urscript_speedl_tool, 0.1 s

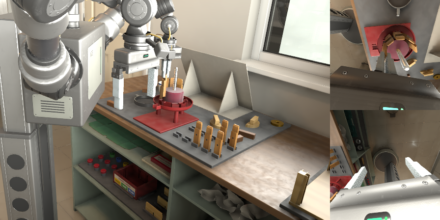R -50 271 734, 0 100 0, -59 0 -81, 110. L 30 377 1327, -1 100 0, 90 1 44, 5. Base. Camera 598, 3 38 93, 100 -8 0

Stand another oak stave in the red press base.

speedl(in_tool([0.000, 0.000, 0.000, 0.00, 0.00, 0.00]), a=5) # right
rq_move(0) # right
speedl(in_tool([0.000, 0.004, 0.031, 0.00, 0.00, 0.00]), a=5) # left
rq_move(254) # left
set_base([0.000, 0.000, 0.00])
